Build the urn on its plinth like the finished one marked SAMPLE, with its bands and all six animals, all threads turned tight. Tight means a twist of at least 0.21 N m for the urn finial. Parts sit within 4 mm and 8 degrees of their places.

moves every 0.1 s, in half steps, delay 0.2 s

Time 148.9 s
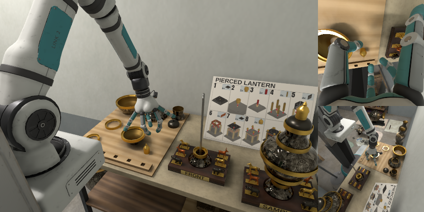C529 R486633441518597483522480405050t500459647i610464632m517523647r483524647l387463629e447490397

R463498524488484497500t500511500
R464498526488484497500t500502499i503499497m498497499r502497499
R461498525488484497500t500511495i501500499m493490495r507490495l502501502
R463498524488484497500t500502500i503499497m500500501r500500501l500500499
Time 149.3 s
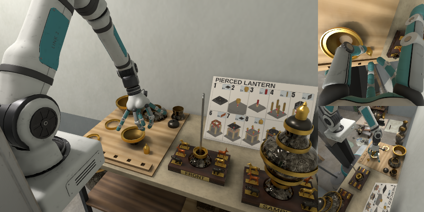C529 R478632446523595477532471410033t500473647i610464632m514519646r486519646l387463629e442493402

R463496524488482497500m501502501l500500499
R462494522486484498500t500499503l499500499
R463492524486484498500t500505498i502499498m497496498r503496498l501500501
R465494523486486498500t500501500i504499496m501501500r499501500l499500500
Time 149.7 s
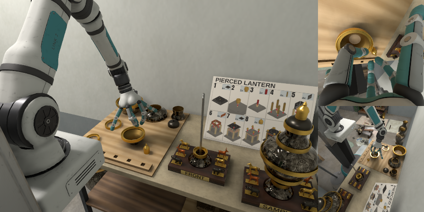C529 R469632452529592472542461418028t500476646i610465632m512517646r488517646l388464629e436496408

R465494523488486497500
R466494521488486499500
R467494520488488499500
R473496517488490499500i502499497
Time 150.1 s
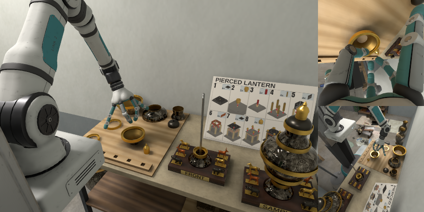C529 R461631457534588466549453427028t500477646i610465632m513518646r487518646l387463629e431500412

R476500516491490500500
R477502513491492500500
R483504510493494499500i502499498
R486506509496494500500i502499498
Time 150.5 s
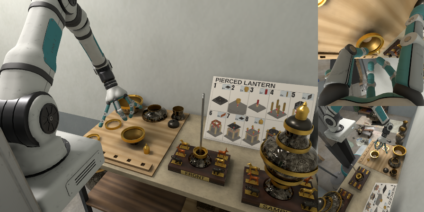C529 R456631461537585462554447435030t500477646i609465633m513519646r487518647l387464629e427503416

R491508504496496500500
R495510503
R498514501i504499496
R501514497
